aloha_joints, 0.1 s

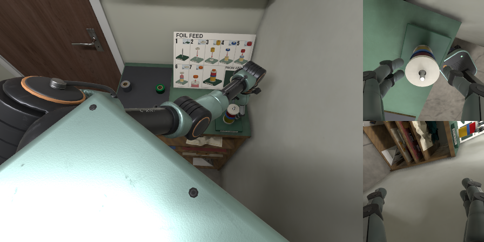R joints -56 5 91 -43 29 45, 165 -185 27, 77 36 -52, 57 -2 82, 126, tips 0 -75 146, 12 74 147, -12 74 147. L joints 41 -12 45 -9 -87 58, 607 124 126, 0 0 -100, -64 -77 0, 68, tips 0 43 146, 12 -42 146, -12 -42 147. Torso joints 929. Base. Head 39 61. Camera 103 40 822, 37 30 -88, 63 -78 0
[0.710, -0.204, 0.791, -0.157, -1.516, 1.018, 0.54, 0.000, 0.043, 0.146, 0.012, -0.042, 0.146, -0.012, -0.042, 0.147, -0.972, 0.093, 1.595, -0.742, 0.504, 0.793, 1.00, 0.000, -0.075, 0.146, 0.012, 0.074, 0.147, -0.012, 0.074, 0.147, 0.929, 0.000, 0.000, 0.000, 0.680, 1.070]

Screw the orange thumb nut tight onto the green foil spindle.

[0.705, -0.206, 0.818, -0.159, -1.537, 1.015, 0.55, 0.000, 0.044, 0.146, 0.012, -0.043, 0.146, -0.012, -0.042, 0.147, -0.972, 0.093, 1.595, -0.742, 0.505, 0.793, 1.00, 0.000, -0.075, 0.146, 0.012, 0.074, 0.147, -0.012, 0.074, 0.147, 0.929, 0.000, 0.000, 0.000, 0.680, 1.070]
